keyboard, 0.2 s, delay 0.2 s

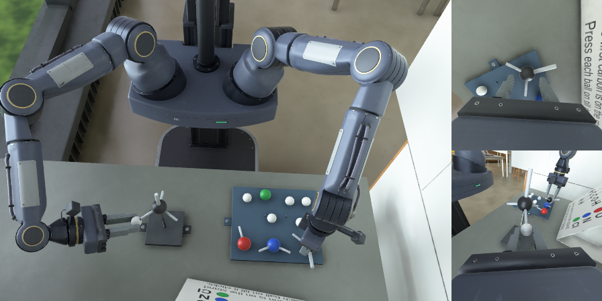R -198 918 358, 90 33 28, 37 -24 -90, 24. L 255 985 339, 0 100 0, -53 0 -85, 54. Base. Camera 1043, 3 85 53, 100 -3 0

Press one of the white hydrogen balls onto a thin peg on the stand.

R> d9 r4 w5 x24 L> a1 f6
